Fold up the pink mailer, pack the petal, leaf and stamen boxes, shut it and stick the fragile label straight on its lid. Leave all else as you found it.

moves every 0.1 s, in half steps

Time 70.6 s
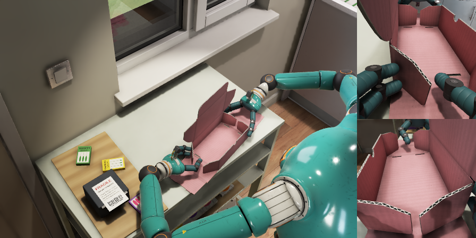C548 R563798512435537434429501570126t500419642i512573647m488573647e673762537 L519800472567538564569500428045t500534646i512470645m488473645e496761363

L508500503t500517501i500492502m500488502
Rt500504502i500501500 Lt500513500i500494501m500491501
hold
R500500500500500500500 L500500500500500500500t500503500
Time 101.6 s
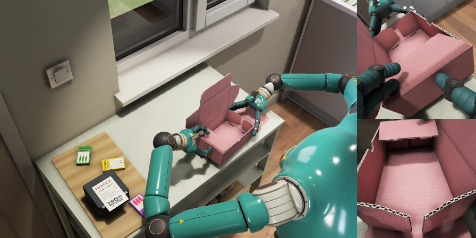C548 R568797513434537435430500572126t500418642i512578645m488576646e679764535 L532783478567554550529542414044t500533646i512472647m488470647e493759374

L508506505498482463500t500494499i500504499m500505499
L507506507498484463500t500489498i500508499m500509498
L507506507498484463500t500482496i500511497m500514496
R494498491502502501500 L506506509498482463500t500479495i500511497m500516496e516532482
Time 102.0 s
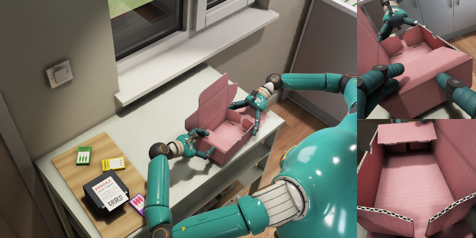C548 R568797514433537435431501572126t500418642i512581643m488577645e679764535 L532784478575537556547530417040t500532645i512479646m488471647e496766370

L508506510496480462500t500482496i500506498m500514496
L509504508497480465500t500490498i500499500m500506498
L503504502498484470500t500512504i500488503m500489503
Li500488503m500485503
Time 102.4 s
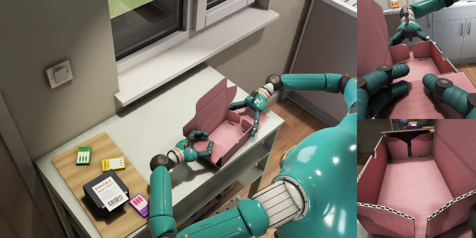C548 R567797513433537436431500572126t500420643i512580644m488578645e679764535 L533784479574519564563513424020t500518643i512481645m488481645e500773367

Lm500485503
L499498502500500500500m500490501
hold
L503502495500496500500
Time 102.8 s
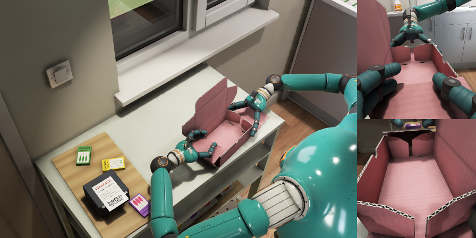C548 R567797513432537436431500573126t500420643i512580644m488578645e679764535 L533784479574518565564512424042t500529646i512473647m488467647e500773367

L513506487500488500500m500499500
L519508481500484500500m500501500
L517512485500486500500m500503500
L508516491500492500500m500504500
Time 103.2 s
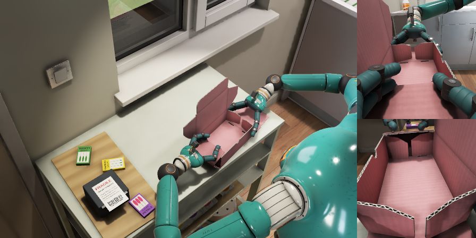C548 R567797512433537436431500572126t500420643i512579644m488577645e679764535 L536786476567517572571512431042t500529646i512473647m488466647e502773359

L502518497m500504500
L500520500m500504499
L500526500m500505499
L500530500m500506499
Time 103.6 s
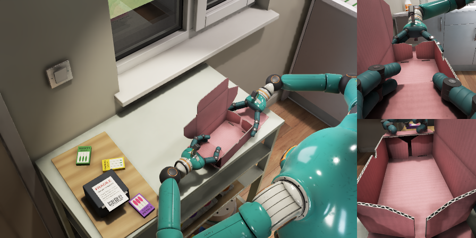C548 R567797512433537436431500572126t500420643i512579644m488577645e679765535 L536787476566516573572514432042t500529646i512473647m488468647e504775358

hold
L499528497m500507500
Lm500508500
hold
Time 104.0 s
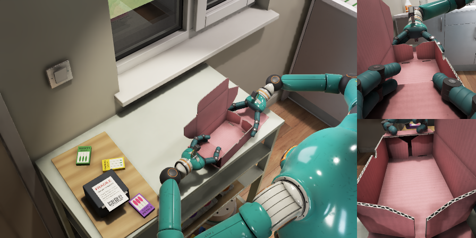C548 R567797512433537436431500572126t500421643i512579644m488577645e679765535 L536788476566515574572516432041t500529646i512473647m488468647e504776358

R499502502 Lm500509499
Lm500510499
hold
R497498501 Lm500511498
Rt500502501i500498501 Lt500497500i500503500m500509499
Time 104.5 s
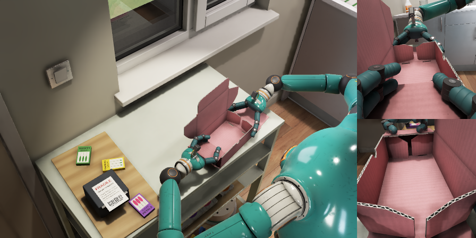C548 R567798512433537436431500573126t500420643i512579644m488577645e679765535 L536788476566515574572516433041t500529646i512473647m488469647e504776358

Rt500501500i500499500m500499500 L492524505489506495500t500494500i500505500m500514499
Rt500499500i500501500m500501500 L484522514489514495500i500505500
Rt500498499i500502499m500502499 L480520520489518498500t500494500i500505500m500508500
Rt500497498i500503498m500503498 L480518520491520499500t500495500i500505500m500506500
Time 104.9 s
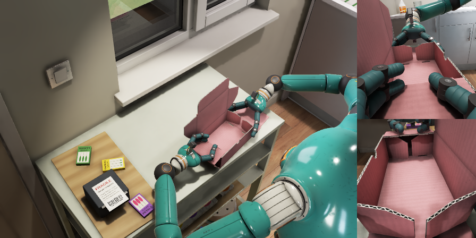C548 R567798512433537436431500572126t500419642i512581644m488578645e679765535 L534787479572515568566515427027t500523646i512478647m488480646e503777365

L469502508493512503500t500495499i500503499m500502500
L458482492496504509500t500483494i500513496m500511497
Ri500499500 L455468481505502515500t500475488i500520492m500520492
L462468478511504519500t500503501i500499501m500499501
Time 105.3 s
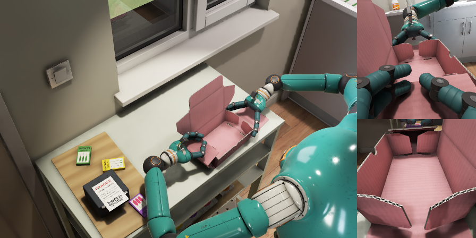C548 R567797513433537436431500573126t500416640i512584641m488580643e679765535 L526783478574520564561520423000t500507641i512489643m488490644e500773367

Rt500505503i500495502m500499501 L472484480514506523500m500492503
Rt500511505i500492503m500495502 L480496487517508525500e494484494
Rt500517507i500488505m500490504 L483502489519510526500
Rt500520508i500485507m500486505 L485502486519510526500
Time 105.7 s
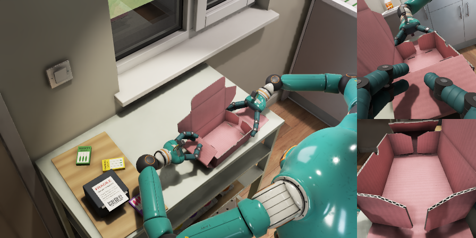C548 R567797513433537436431500572126t500422643i512580643m488577644e679765535 L521782474573526563550540424019t500519645i512482646m488483646e499769365

Rt500516506i500486506m500487505 L485504486519510526500
Rt500514505i500487505m500487505 L485504486518510528500
Rt500508503i500493503m500491504 L484506488518510528500
Rt500504502i500497502m500494503 L485506486519512526500
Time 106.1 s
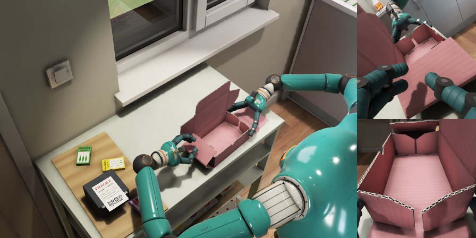C548 R567797513433537436431500572126t500427646i512573646m488574646e679765535 L518783471572533561534560428020t500519645i512482646m488482646e499769364

Rt500503501i500499501m500496502 L487508487519512526500
Rt500501500i500499500m500497501 L490510489519512526500
Rt500501500i500499500 L493508493519512526500
Rt500501500i500501500m500498501 L494508494517514525500e498496499
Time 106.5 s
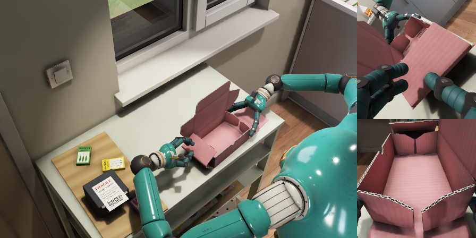C548 R567797513433537436431500573126t500425645i512575646m488574647e679765535 L515784468570539560514575435020t500519645i512482646m488482646e499769363

Rt500501500m500499500 L496508495517516525500e496494502
Rt500501500 L496508495517516525500
Rt500501501 L496508495517516525500
Rm500498501 L498508496517516525500
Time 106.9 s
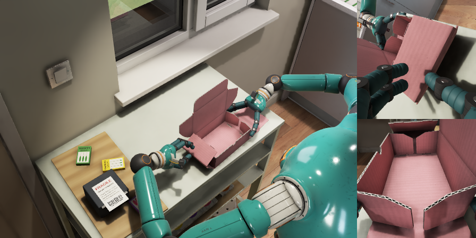C548 R567797513433537436431500573126t500423644i512578645m488575646e679765535 L514786467569545557491583445020t500519645i512482646m488482646e499768363

Rm500499501 L498510496517514525500
Rt500502501 L498510496518514524500
L498508496517516525500
L498508496517516525500
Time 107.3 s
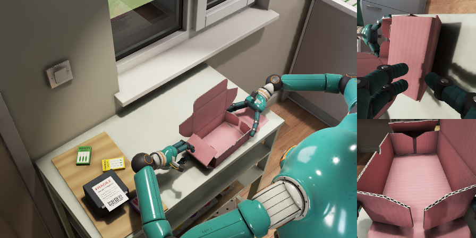C548 R567797513433537436431500572126t500422644i512578645m488576646e679765535 L514788466565551556468585459020t500519645i512482646m488482646e499769363

L499504497513510518500
hold
hold
hold
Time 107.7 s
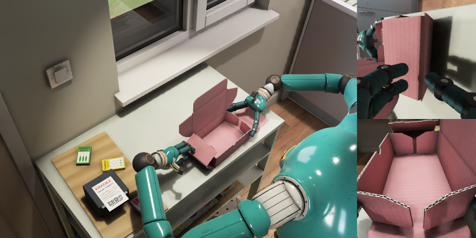C548 R567797513433537436431500573126t500422644i512578645m488576646e679765535 L514789466564553556460585465020t500519645i512482646m488482646e499769362

L518518502506496490500
L536534507512492484500
L540522512506492494500
Ri500498501 L534500517495494508500
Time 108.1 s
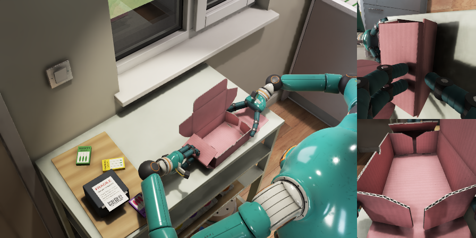C548 R567797513433537436431500573126t500422644i512578645m488576646e679765535 L520793467564546561466589468020t500519645i512482646m488482647e503775360

L528490520484498518500
L523488520476500523500
L520488517474500526500
L518490516473500528500
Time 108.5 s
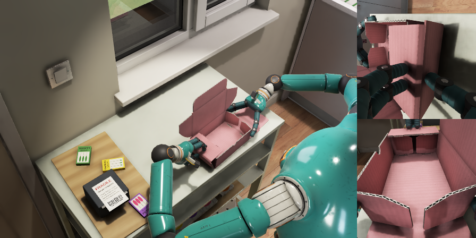C548 R567797513433537436431500572126t500421644i512579645m488576646e679765535 L525791472555565553453576455020t500519645i512482646m488482647e497767367

L517492518473500528500
L517494518474500529500
L515496517476500527500
L515498514474500526500t500499500
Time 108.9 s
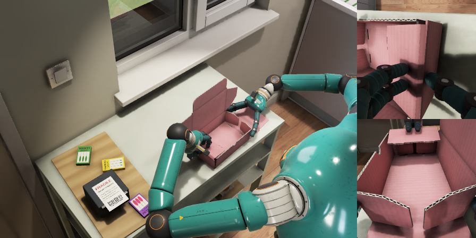C548 R567797513433537436431500572126t500422644i512579645m488576646e679765535 L528790475539584538439554441021t500520645i512482646m488482647e492759381

L511502512474500526500
L507504507477500525500
L503502502486500515500
hold
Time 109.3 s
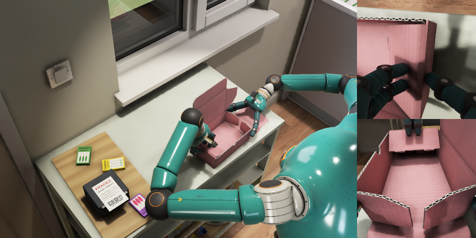C548 R567797513433537436431500572126t500422644i512579645m488576646e679765535 L530790476524594523432533434020t500519645i512482646m488482646e491755394

hold
L502508504492500509500t500504500i500496500m500495500
L506516506483500520500t500507500i500493500m500493500
L506520506479500522500t500506500i500493500m500492500
